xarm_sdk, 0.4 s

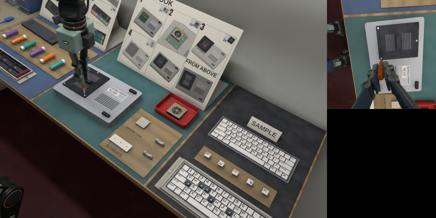R 464 -14 117, -1 -2 -100, 98 21 -1, 11. Base. Camera 21 -596 739, 59 35 -73, 59 -80 9
arm.set_servo_cartesian([463.9, -14.3, 117.3, -179.2, 0.7, 102.3])
arm.set_gripper_position(70)
base.move(0.0, 0.0, 0.0)

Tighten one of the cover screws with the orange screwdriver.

arm.set_servo_cartesian([464.2, -13.2, 117.2, -179.3, 0.6, 156.3])
arm.set_gripper_position(37)
base.move(-0.1, 0.1, 0.0)
